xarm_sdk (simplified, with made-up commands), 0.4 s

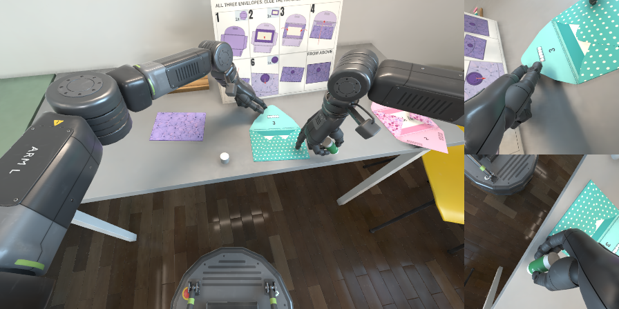R 448 -280 61, 6 -68 -73, -4 73 -69, 16, tips 14 36 125, 24 68 125, 5 68 124, -19 138 105, -36 119 90. L 623 -26 6, -4 18 -98, -28 94 19, 0, tips 56 -104 74, 25 -141 99, 5 -40 64, -10 -37 59, -29 -36 55. Base. Head 0 49. Camera 148 -1 494, 53 0 -85, 0 -100 0
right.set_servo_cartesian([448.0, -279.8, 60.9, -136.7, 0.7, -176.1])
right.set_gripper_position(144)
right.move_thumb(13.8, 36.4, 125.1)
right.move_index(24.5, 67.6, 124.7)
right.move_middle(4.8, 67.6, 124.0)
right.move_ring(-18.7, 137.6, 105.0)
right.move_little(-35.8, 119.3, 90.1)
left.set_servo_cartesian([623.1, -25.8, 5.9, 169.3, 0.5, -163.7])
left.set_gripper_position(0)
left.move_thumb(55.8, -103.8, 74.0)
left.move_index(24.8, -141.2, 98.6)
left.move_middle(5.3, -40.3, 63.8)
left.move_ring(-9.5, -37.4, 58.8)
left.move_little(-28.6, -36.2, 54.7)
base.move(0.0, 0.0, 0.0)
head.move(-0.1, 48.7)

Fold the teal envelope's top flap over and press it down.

right.set_servo_cartesian([447.7, -280.4, 58.6, -136.0, 0.1, -175.9])
right.set_gripper_position(13)
right.move_thumb(15.5, 56.4, 118.1)
right.move_index(22.3, 57.2, 121.2)
right.move_middle(5.3, 58.4, 120.7)
right.move_ring(-18.5, 138.9, 103.8)
right.move_little(-35.8, 119.2, 90.1)
left.set_servo_cartesian([601.6, -30.6, 43.6, 169.3, 0.5, -164.0])
left.set_gripper_position(3)
left.move_thumb(56.4, -103.2, 74.0)
left.move_index(26.4, -142.6, 97.4)
left.move_middle(5.4, -40.1, 64.0)
left.move_ring(-9.4, -36.9, 59.1)
left.move_little(-28.5, -36.3, 54.9)
